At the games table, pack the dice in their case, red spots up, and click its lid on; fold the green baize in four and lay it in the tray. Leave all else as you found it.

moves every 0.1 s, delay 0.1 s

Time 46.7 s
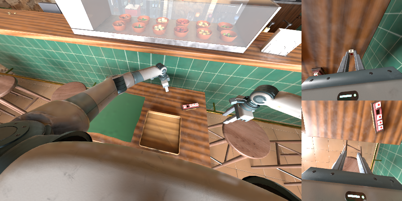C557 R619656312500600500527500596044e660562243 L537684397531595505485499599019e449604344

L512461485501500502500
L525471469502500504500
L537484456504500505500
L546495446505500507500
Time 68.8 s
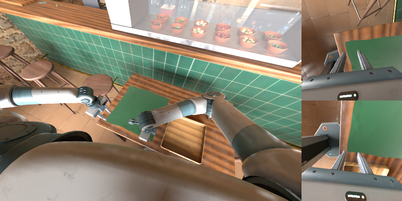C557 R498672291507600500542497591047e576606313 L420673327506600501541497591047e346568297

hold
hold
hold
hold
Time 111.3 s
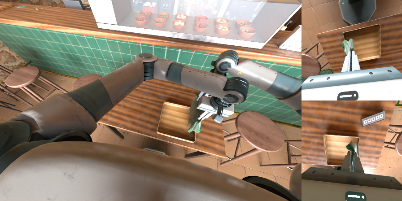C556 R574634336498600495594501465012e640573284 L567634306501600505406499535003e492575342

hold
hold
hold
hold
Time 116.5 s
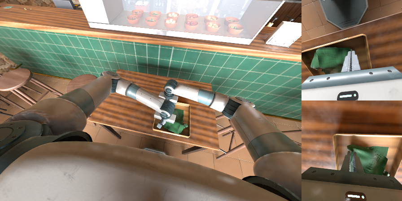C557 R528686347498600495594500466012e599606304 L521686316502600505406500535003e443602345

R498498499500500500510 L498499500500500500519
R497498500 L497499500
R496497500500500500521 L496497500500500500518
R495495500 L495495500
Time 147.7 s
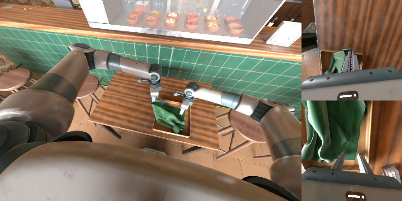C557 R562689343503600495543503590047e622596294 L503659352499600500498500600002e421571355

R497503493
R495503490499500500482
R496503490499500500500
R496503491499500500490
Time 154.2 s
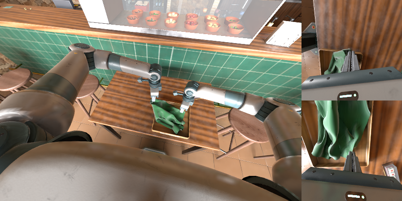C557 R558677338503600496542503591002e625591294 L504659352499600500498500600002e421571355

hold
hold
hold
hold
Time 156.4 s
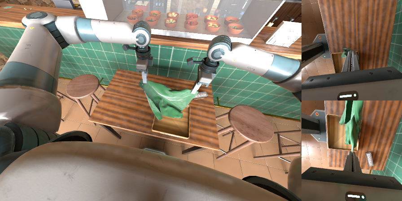C557 R561616342500600500528500596002e633556298 L489612359500600500518500598002e403540352

R499438508e493457508 L486445513500504500500e494484495
R497440512500498500500e490452508 L486448517500504500500e494476494
R494448520500500500500e484457512 L485456527500505500500
R490459528500501500500 L485465538500505500500
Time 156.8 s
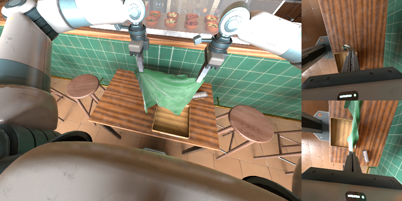C557 R561595346500600500525500597002e630540300 L484594365500600500522500597002e400532350

R486476534500503500500 L485479547500506501500
R484487539500504500500 L486488552500506501500
R484495541501505499500 L486495555500505501500
R484497541501505499500 L487497555501505500500
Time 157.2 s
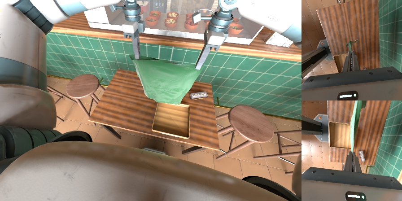C557 R557586358500600499529501596002e621536308 L480586381500600499529501596002e402531350

R484498540501505500500 L487498554501505500500e516500506
R483498540501505500500 L487498553502505500500
R483498540501505500500 L487498554501505501500
R484499540501505499500 L487498554501505501500
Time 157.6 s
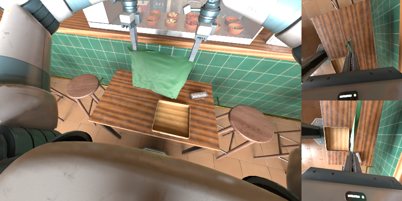C557 R551586372500600499534501594002e610535315 L476586400501600499535501594002e407531352

R486499537502505499500 L489499549501505501500
R489499531502504500500 L491499541502504500500
R493499519501503500500 L494499525
L497498511
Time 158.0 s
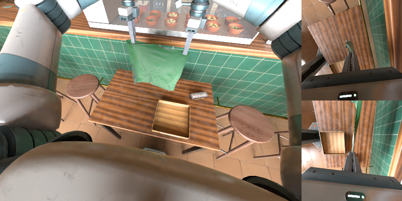C557 R546585384500600499539501592002e599534320 L472586416500600498540501592002e416531354

hold
hold
hold
hold
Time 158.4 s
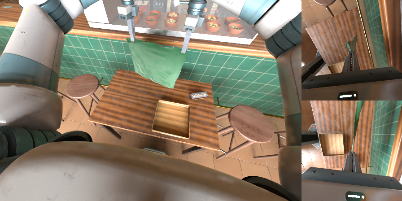C557 R546585386500600500540500592002e598534320 L472586418500600500540500592002e416531354

hold
hold
hold
L500498498
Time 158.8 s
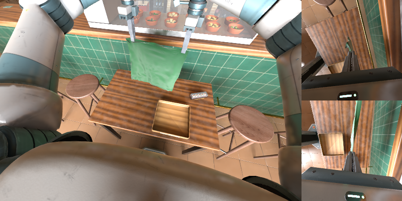C557 R546586386500600500540500592002e598534320 L472586418500600500540500592002e416531354

hold
hold
hold
hold
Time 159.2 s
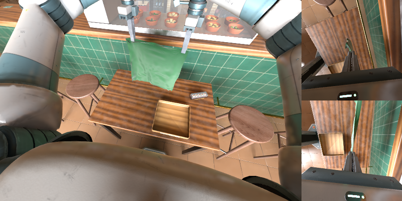C557 R546586386500600500540500592002e598534320 L472586418500600500540500592002e416531354

hold
hold
hold
hold
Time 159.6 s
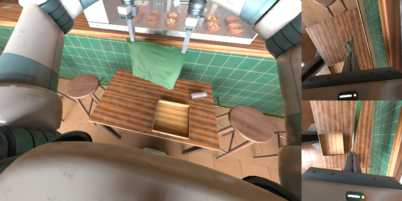C557 R546586386500600500540500592002e598534320 L472586418500600500540500592002e416531354

hold
hold
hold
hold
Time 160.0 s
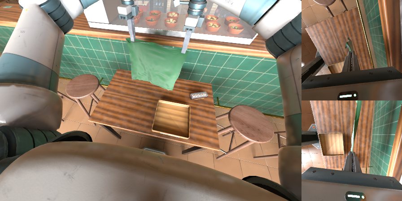C557 R546586386500600500540500592002e598534320 L472586418500600500540500592002e416531354

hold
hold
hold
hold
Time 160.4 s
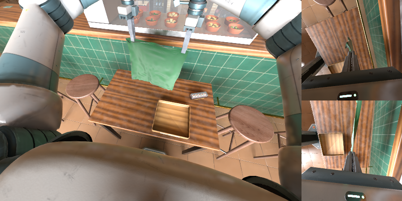C557 R546586386500600500540500592002e598534320 L472586418500600500540500592002e416531354

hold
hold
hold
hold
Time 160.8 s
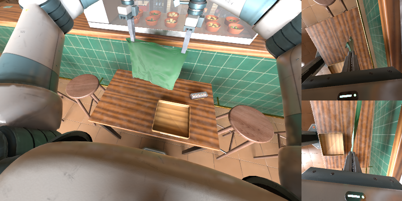C557 R546586386500600500540500592002e598534320 L472586418500600500540500592002e416531354

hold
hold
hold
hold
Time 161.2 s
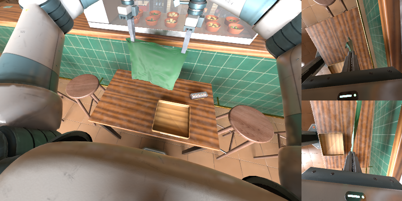C557 R546586386500600500540500592002e598534320 L472586418500600500540500592002e416531354

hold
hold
B504503504
B512508512
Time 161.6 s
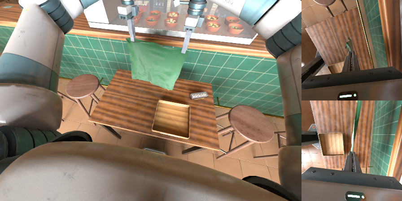C557 R546586386500600500540500592002e598534321 L472586418500600500540500592002e415531355

B523515522
B532522531
B538526536
B538527538
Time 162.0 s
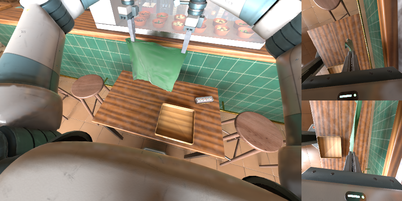C556 R545586387499600500540500592002e594534326 L471585419500600500540500592002e413532357

B535525535
B528520528
B519512519
B507505509
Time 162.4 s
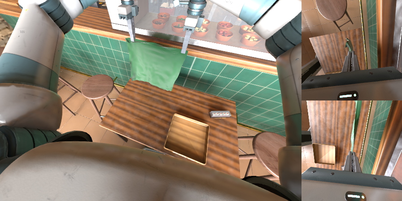C557 R546586385501600499540501592002e599534319 L472586417501600499540500592002e416531352

hold
hold
hold
hold
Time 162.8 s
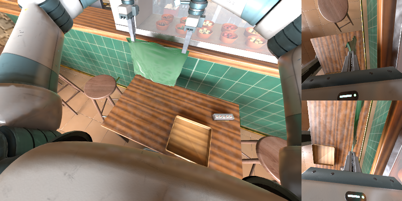C557 R546585386500600500540500591002e598534321 L472585418500600500540500591002e415531355

hold
hold
hold
hold
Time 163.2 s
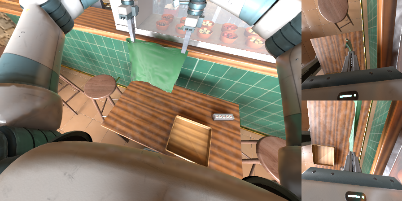C557 R546586386500600499540500591002e599534320 L472586418501600500540500592002e416531354

hold
hold
hold
hold
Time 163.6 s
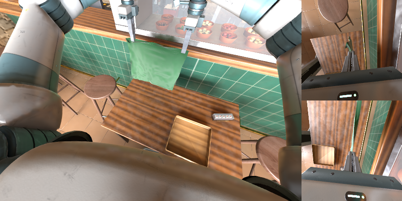C557 R546585386500600500540500591002e598534321 L472585418500600500540500592002e416531355

L500499498
hold
hold
hold
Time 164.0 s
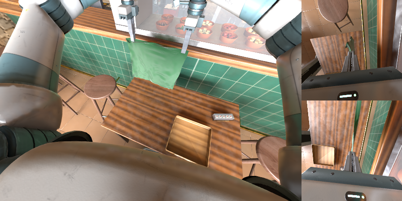C557 R546586386500600500540500591002e598534320 L472586418500600500540500592002e416531354

R501510499 L500510499
R500523498 L500523499
R497538490 L496538492
R493545480 L492545482
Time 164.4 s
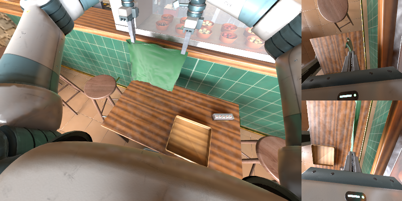C557 R546590386500600500540500591002e599538321 L472590418500600500540500592002e414535355

R488548467 L486547468
R483546457 L482546457e459522488
R481545451 L479544451e458521486
R480544449 L479544449
